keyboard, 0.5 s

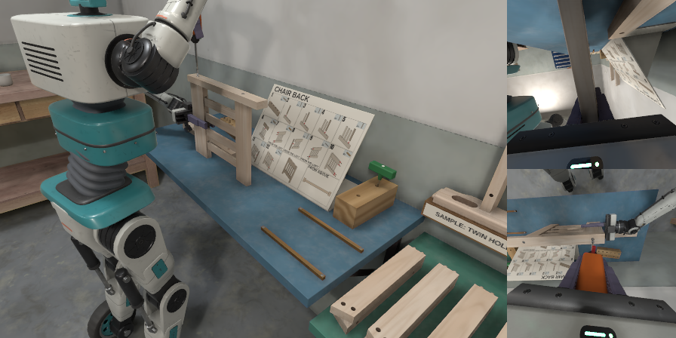R -186 124 1134, 21 97 11, -44 -1 90, 42. L -161 423 1089, 61 -1 -79, 79 0 61, 20. Base. Camera 563, 0 49 87, 100 -1 0

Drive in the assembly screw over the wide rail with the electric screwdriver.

R> d2 s2 x10 L> x20
